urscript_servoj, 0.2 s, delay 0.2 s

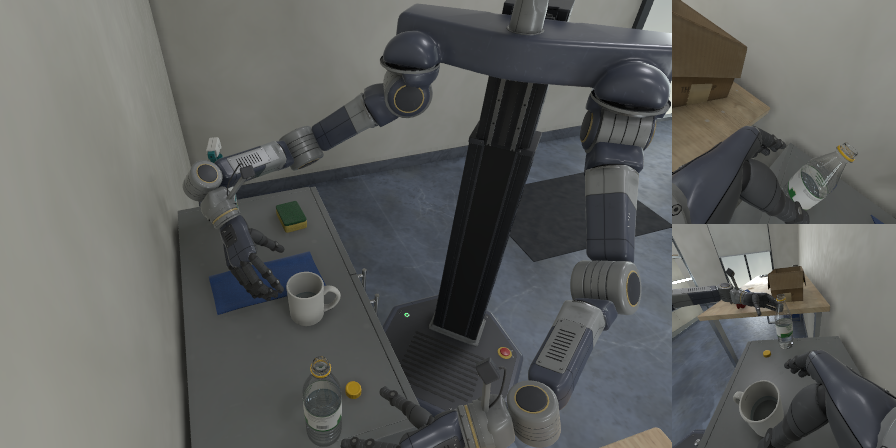R joints 65 58 -59 63 100 -92 -24, 486 -319 144, -34 57 -75, 86 50 -2, 96, tips 15 -12 123, 21 106 124, 4 106 125, -13 107 122, -28 104 102. L joints 11 55 -40 36 103 -47 -4, 692 -16 139, -12 -92 -37, -99 13 1, 92, tips 15 7 124, 21 -97 127, 4 -101 126, -12 -102 122, -28 -101 104. Torso joints 580. Camera 1010 103 811, -68 -37 -64, -47 88 -1
servoj([1.1336, 1.0194, -1.0336, 1.1044, 1.7465, -1.6050, -0.4230]) # right
rq_move(0) # right
set_thumb([0.015, -0.012, 0.123]) # right
set_index([0.021, 0.106, 0.124]) # right
set_middle([0.004, 0.106, 0.125]) # right
set_ring([-0.013, 0.107, 0.122]) # right
set_little([-0.028, 0.104, 0.102]) # right
servoj([0.1886, 0.9556, -0.6947, 0.6345, 1.8011, -0.8263, -0.0740]) # left
rq_move(11) # left
set_thumb([0.015, 0.007, 0.124]) # left
set_index([0.021, -0.097, 0.127]) # left
set_middle([0.004, -0.101, 0.126]) # left
set_ring([-0.012, -0.102, 0.122]) # left
set_little([-0.028, -0.101, 0.104]) # left
set_torso([0.580])

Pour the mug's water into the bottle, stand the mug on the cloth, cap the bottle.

servoj([1.0583, 1.0236, -1.0165, 0.9468, 1.7757, -1.6228, -0.5248]) # right
servoj([0.0928, 0.9692, -0.5822, 0.4548, 1.9255, -0.8573, -0.2664]) # left
set_thumb([0.015, 0.008, 0.125]) # left
set_index([0.021, -0.101, 0.125]) # left
set_middle([0.004, -0.102, 0.125]) # left
